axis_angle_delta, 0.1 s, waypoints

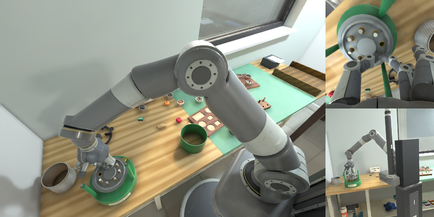R 586 345 130, 6 4 -100, 82 56 7, 2, tips 0 -13 175, 30 95 176, 0 12 177, -30 95 176. Camera 184 353 767, 48 -50 -72, -74 -67 -4

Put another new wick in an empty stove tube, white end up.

position: -0.1 0.0 0.0; rotation: -0.14 0.99 0.04 0.2; gripper: 0.0; thumb: 0.0 2.2 -1.1; index: 0.0 -0.1 0.0; middle: 0.0 -3.6 -2.1; ring: 0.0 -0.1 0.0
